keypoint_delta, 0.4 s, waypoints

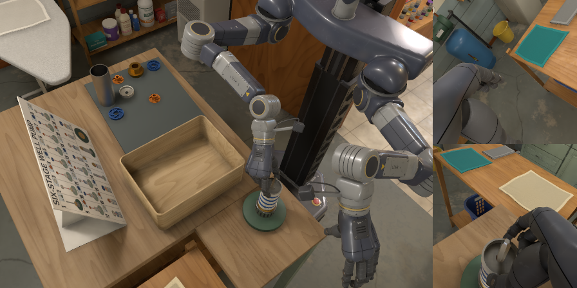R 208 949 533, 38 90 -20, -47 0 -88, 34, tips 15 12 125, 15 78 125, 7 45 63, -10 43 56, -22 41 51. L 305 795 273, 0 100 0, -21 0 98, 96, tips 15 12 123, 21 -106 124, 4 -106 125, -13 -107 122, -28 -104 102. Base. Camera 1126, 4 81 58, 100 -5 0

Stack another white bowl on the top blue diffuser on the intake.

R499497500503499505499499497t500499500i500501500m500500500r500499500l501499501 L500500500
